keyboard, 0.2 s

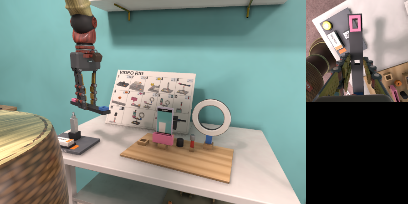R -235 173 735, 1 100 0, 67 -1 74, 29. Camera 1142, 1 22 98, 100 -3 0

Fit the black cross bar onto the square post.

> a20 f1 w7 q8 x12
